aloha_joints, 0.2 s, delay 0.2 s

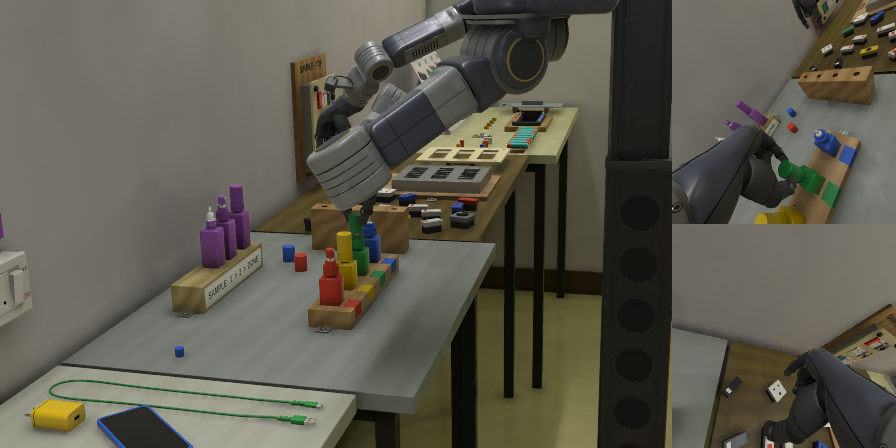R joints 63 99 -111 96 58 -53 78, 539 -371 171, 0 1 -100, 88 -48 0, 47, tips 15 4 124, 15 89 125, 6 43 74, -10 40 66, -22 39 60. L joints 44 64 -104 127 28 -73 58, 369 42 139, 2 0 -100, -87 50 -2, 10, tips 15 -30 124, 15 -65 125, 7 -45 62, -10 -43 56, -22 -42 51. Torso joints 598. Base. Camera -116 1641 576, 30 -92 -26, -95 -30 -4
[0.767, 1.111, -1.823, 2.210, 0.496, -1.282, 1.013, 0.11, 0.015, -0.030, 0.124, 0.015, -0.065, 0.125, 0.007, -0.045, 0.062, -0.010, -0.043, 0.056, -0.022, -0.042, 0.051, 1.108, 1.726, -1.939, 1.667, 1.014, -0.928, 1.355, 0.49, 0.015, 0.004, 0.124, 0.015, 0.089, 0.125, 0.006, 0.043, 0.074, -0.010, 0.040, 0.066, -0.022, 0.039, 0.060, 0.598, 0.000, 0.000, 0.000]

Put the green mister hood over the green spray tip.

[0.784, 1.085, -1.870, 2.189, 0.450, -1.250, 1.013, 0.00, 0.016, -0.040, 0.122, 0.017, -0.054, 0.122, 0.007, -0.045, 0.062, -0.010, -0.043, 0.056, -0.021, -0.041, 0.051, 1.107, 1.726, -1.939, 1.667, 1.014, -0.928, 1.355, 0.48, 0.015, 0.005, 0.124, 0.015, 0.089, 0.125, 0.006, 0.043, 0.075, -0.010, 0.040, 0.066, -0.021, 0.039, 0.060, 0.598, 0.000, 0.000, 0.000]
